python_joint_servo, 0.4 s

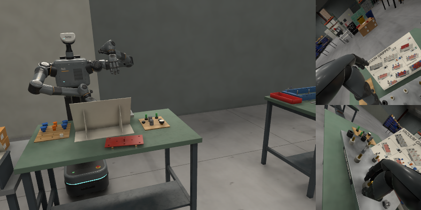R joints 68 27 -98 120 21 -68 86, 366 147 83, 0 1 -100, 77 64 0, 18, tips 17 29 124, 25 63 124, 6 65 124, -13 42 56. L joints 18 91 16 133 86 -88 48, 475 299 426, 0 0 -100, -100 0 0, 96, tips 17 13 122, 29 -106 123, 6 -107 125, -18 -107 121. Torso joints 706. Base. Camera 2308 20 692, -90 32 -29, 34 94 -4
right.servo_j([1.194, 0.473, -1.711, 2.102, 0.362, -1.182, 1.501])
right.gripper.move(0.018)
right.move_thumb(0.017, 0.029, 0.124)
right.move_index(0.025, 0.063, 0.124)
right.move_middle(0.006, 0.065, 0.124)
right.move_ring(-0.013, 0.042, 0.056)
left.servo_j([0.307, 1.594, 0.271, 2.321, 1.501, -1.527, 0.840])
left.gripper.move(0.096)
left.move_thumb(0.017, 0.013, 0.122)
left.move_index(0.029, -0.106, 0.123)
left.move_middle(0.006, -0.107, 0.125)
left.move_ring(-0.018, -0.107, 0.121)
torso.move(0.706)
base.move(0.000, 0.000, 0.000)

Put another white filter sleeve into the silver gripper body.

right.servo_j([1.199, 0.478, -1.704, 2.114, 0.370, -1.190, 1.498])
right.gripper.move(0.035)
right.move_thumb(0.017, 0.019, 0.124)
right.move_index(0.026, 0.073, 0.124)
right.move_middle(0.006, 0.074, 0.124)
right.move_ring(-0.013, 0.041, 0.061)
